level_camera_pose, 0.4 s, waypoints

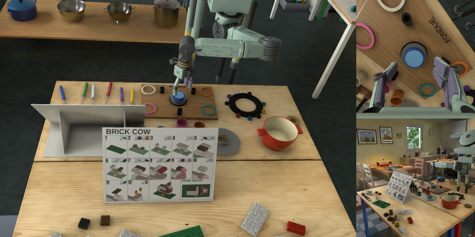R 112 1043 1233, 0 100 0, 66 0 75, 84. Base. Camera 1139, 7 71 70, 100 -9 0
R528761558500600500566500575084 B500500500

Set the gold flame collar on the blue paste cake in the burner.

R548753555500600500566500575084
